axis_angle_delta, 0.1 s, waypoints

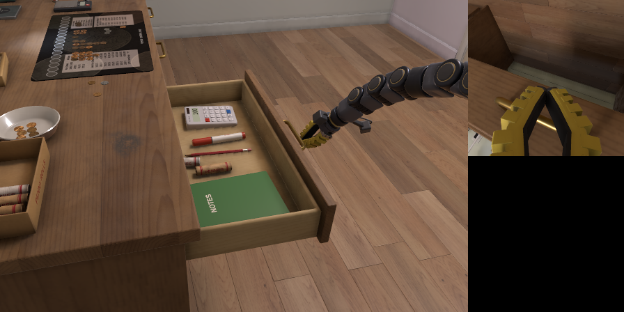R 589 -48 665, 55 28 -79, -80 47 -39, 0. Camera -6 536 1221, 68 -43 -60, -52 -85 2

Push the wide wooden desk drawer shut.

position: 0.2 0.1 -0.2; rotation: -0.69 -0.69 -0.21 0.7
